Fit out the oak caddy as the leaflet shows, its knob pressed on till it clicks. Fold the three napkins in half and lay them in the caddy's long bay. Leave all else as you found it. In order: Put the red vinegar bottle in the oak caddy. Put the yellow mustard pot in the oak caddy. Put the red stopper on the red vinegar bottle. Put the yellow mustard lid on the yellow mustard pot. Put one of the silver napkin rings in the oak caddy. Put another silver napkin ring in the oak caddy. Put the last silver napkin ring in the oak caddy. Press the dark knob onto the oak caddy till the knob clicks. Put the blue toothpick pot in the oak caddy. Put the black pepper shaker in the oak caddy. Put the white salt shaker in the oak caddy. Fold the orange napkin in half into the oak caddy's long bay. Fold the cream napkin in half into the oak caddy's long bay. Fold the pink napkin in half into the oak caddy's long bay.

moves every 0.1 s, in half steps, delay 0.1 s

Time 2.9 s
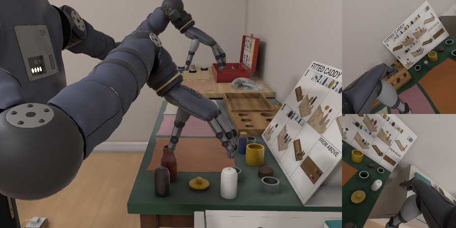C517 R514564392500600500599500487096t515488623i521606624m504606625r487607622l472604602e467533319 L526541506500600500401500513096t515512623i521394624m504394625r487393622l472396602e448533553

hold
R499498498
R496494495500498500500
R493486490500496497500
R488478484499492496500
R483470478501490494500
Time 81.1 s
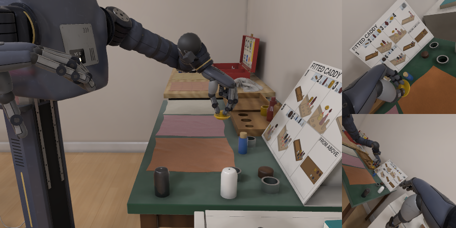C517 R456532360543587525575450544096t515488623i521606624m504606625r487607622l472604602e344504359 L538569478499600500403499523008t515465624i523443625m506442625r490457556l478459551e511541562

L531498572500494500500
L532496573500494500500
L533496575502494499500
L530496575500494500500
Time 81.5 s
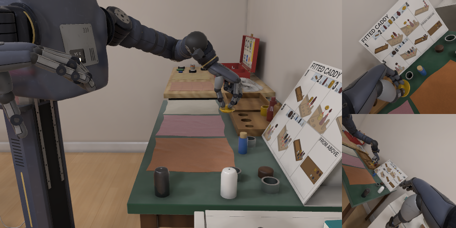C517 R456532360543587525575450544096t515488623i521606624m504606625r487607622l472604602e344504359 L545569494499600500402499519008t515465624i523443625m506442625r490457556l478459551e503531577

L529498573500494500500
L530498575500494500500
L532498573500494500500
L532496573499492498500
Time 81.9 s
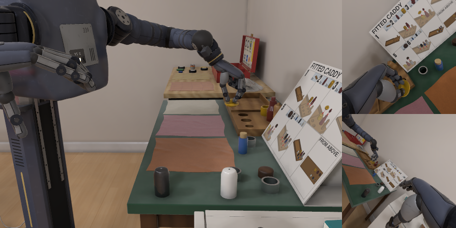C517 R456532361543587525575450544096t515488623i521606624m504606625r487607622l472604602e344504359 L551568510499600500401499515008t515465624i523443625m506442625r490457556l478459551e494518588

L530496575499494498500
L530498575500494500500
L532498573500494500500
L535498571500494500500
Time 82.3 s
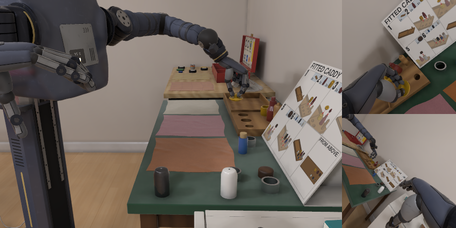C517 R456532361543587525575450544096t515488623i521606624m504606625r487607622l472604602e344504359 L558568526500600500400500510008t515465624i523443625m506442625r490457556l478459551e487504593

L543500568502494499500
L553504558502494499500
L563506545t500491497i499504498m500506497
L570508528500498500500t500489497i499505498m500507497
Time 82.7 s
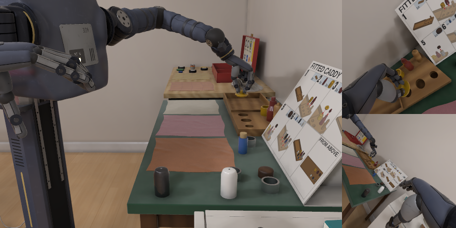C517 R456532361543587525575450544096t515488623i521606624m504606625r487607622l472604602e344504359 L567568540500600500400500506008t515465624i523443625m506442625r490457556l478459551e484499594

L576510516
L578512507
L573514501
L560520498
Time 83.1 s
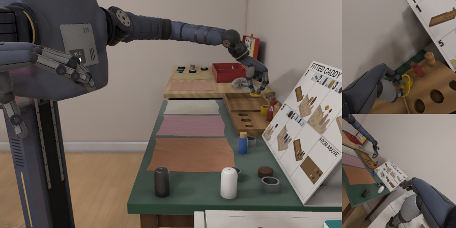C517 R456532361543587525575450544096t515488623i521606624m504606625r487607622l472604602e344504359 L583570545499600500400499505007t514465625i523444625m506442625r490457556l478459551e492513590

L543526498
L522532499
L507532500t500492498i500503499m500505498
L500524500t500493498
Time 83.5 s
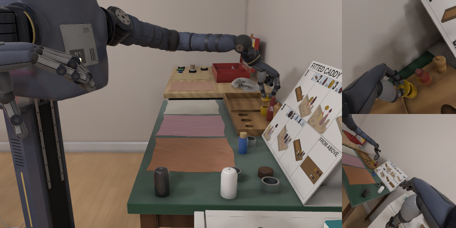C517 R456532360543587525575450544096t515488623i521606624m504606625r487607622l472604602e344504359 L593575544499600500400499505007t514465625i523444625m506442625r490457556l478459551e498523584

L500512500
L500504500i499502499
hold
hold
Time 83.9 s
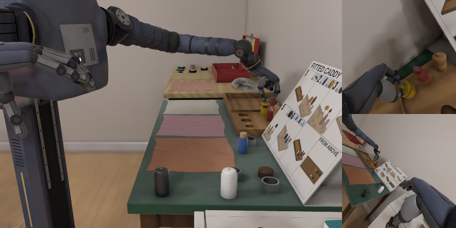C517 R456532361543587525575450544096t515488623i521606624m504606625r487607622l472604602e344504359 L593579544500600500400500505008t514465625i524444625m506442625r490457556l478459551e498524584

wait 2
L500500500
hold
L498502501
L500504503
L500506503
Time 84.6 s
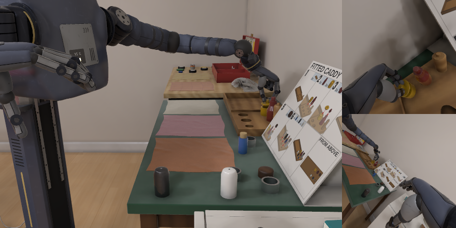C517 R456532361543587525575450544096t515488623i521606624m504606625r487607622l472604602e344504359 L593579544500600500400500505008t514465625i523443625m506442625r490457556l478459551e498524584

L500508500
L500508500
L500508500
L500508500
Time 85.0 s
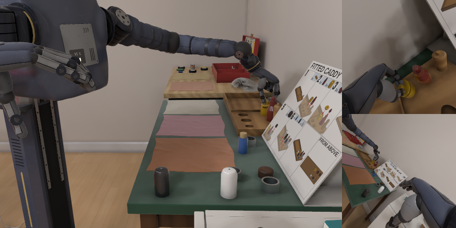C517 R456532361543587525575450544096t515488623i521606624m504606625r487607622l472604602e344504359 L593581545500600500400500505008t514465625i523443625m506442625r490457556l478459551e498525584

L500508500
L500506500
L500504500
L500502500
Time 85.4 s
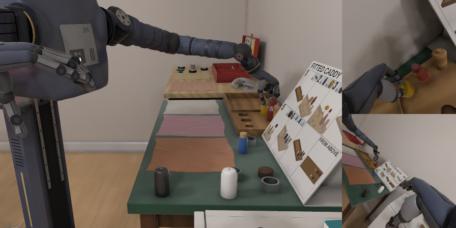C517 R456532361543587525575450544096t515488623i521606624m504606625r487607622l472604602e344504359 L593582545500600500400500505008t514465625i523443625m506442625r490457556l478459551e498526584

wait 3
Lt501495499i500502500m500504499
Lt500499500i500501500m500501500
Lt500501500i500499500m500499500
Lt500502500i500497500m500498500
Lt500503500i500496500m500496500
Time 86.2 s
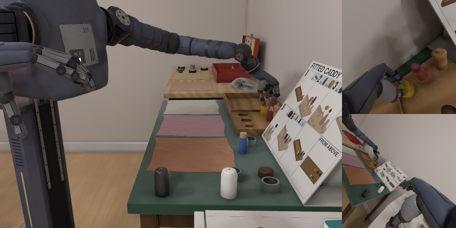C517 R456532360543587525575450544096t515488623i521606624m504606625r487607622l472604602e344504359 L593583545500600500400500505009t515466625i524443625m506441626r490457556l478459551e498526583

Lt500506500i500494500m500494500r500500501l500500501
Lt500513500i500487500m500487500r500502504l500500503
Lt500519499i500480500m500481499r500501503l500501503
Lt500517499i500482500m500483500r500502506l501502505
